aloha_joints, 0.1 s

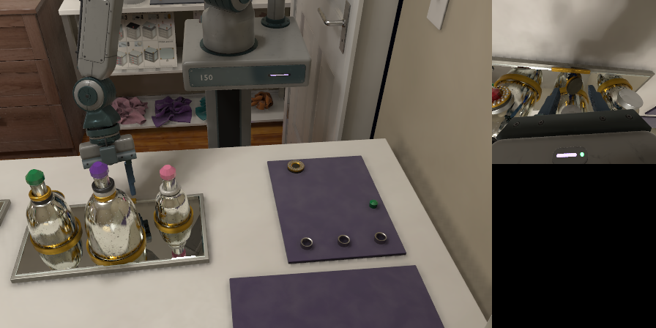R joints 40 48 2 109 63 19 67, 524 -271 61, 38 10 -92, -26 96 0, 55. Torso joints 601. Base. Camera 1304 -46 769, -77 6 -63, 7 100 0
[0.690, 0.846, 0.040, 1.895, 1.097, 0.328, 1.171, 0.50, 0.601, 0.000, 0.000, 0.000]

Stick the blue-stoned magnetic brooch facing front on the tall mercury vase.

[0.691, 0.864, 0.046, 1.883, 1.098, 0.324, 1.161, 0.50, 0.600, 0.000, 0.000, 0.000]
